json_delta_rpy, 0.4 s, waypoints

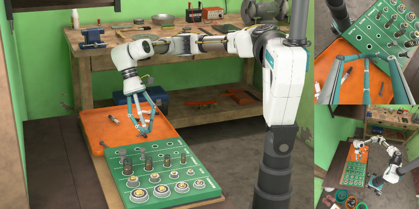R 478 -51 90, -30 37 -88, 84 54 -6, 5, tips 0 -8 199, 8 5 199, -8 5 199. Base. Camera 401 1334 825, 3 -91 -41, -100 -3 -1

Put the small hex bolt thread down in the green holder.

{"arm": {"position": {"x": -35.9, "y": 28.8, "z": 16.2}, "rotation": {"roll": 0.5, "pitch": 22.1, "yaw": -18.8}, "grip": 0.00, "thumb": {"thumb_x": 0.0, "thumb_y": 10.0, "thumb_z": -3.7}, "index": {"index_x": -12.6, "index_y": -7.6, "index_z": -5.7}, "middle": {"middle_x": 12.7, "middle_y": -7.6, "middle_z": -5.9}}, "base": {"forward": 0.0, "left": -0.1, "turn_left": 0.0}}
